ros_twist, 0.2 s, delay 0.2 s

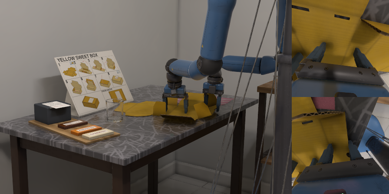R 356 -111 773, 2 6 -100, -88 -47 -4, 49. L 474 16 768, 12 -23 -97, 89 46 0, 89. Base. Camera -894 1571 1271, 70 -69 -21, -70 -71 1

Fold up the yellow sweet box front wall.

right_twist: {linear: {x: 0.037, y: 0.022, z: 0.065}, angular: {x: -0.05, y: 0.05, z: 0.00}}
right_gripper: {position: 0.000}
left_twist: {linear: {x: 0.000, y: 0.000, z: 0.000}, angular: {x: 0.00, y: 0.00, z: 0.00}}
left_gripper: {position: 0.089}
cmd_vel: {linear: {x: 0.000, y: 0.000}, angular: {z: 0.00}}
